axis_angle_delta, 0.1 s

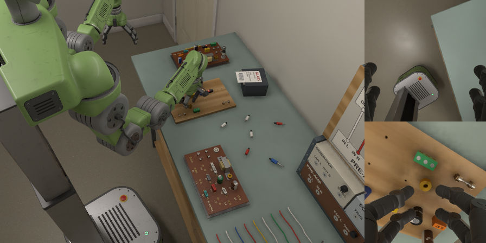R 542 42 50, -4 16 -99, -97 -25 0, 28, tips 19 -22 147, 18 22 147, -18 22 147, -18 -22 147. L 441 448 190, 0 0 -100, 80 -60 0, 126, tips 18 74 147, 18 -74 147, -18 -74 147, -18 74 147. Base. Camera -60 -759 1124, 37 52 -77, 81 -59 -1

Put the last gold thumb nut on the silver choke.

right position: -0.1 0.0 -1.0; gripper: 2.8; thumb: 0.0 0.0 0.0; index: 0.0 0.0 0.0; middle: 0.0 -0.1 0.0; ring: 0.0 0.1 0.0
left position: 0.0 0.0 0.0
base: 0.0 0.0 0.0
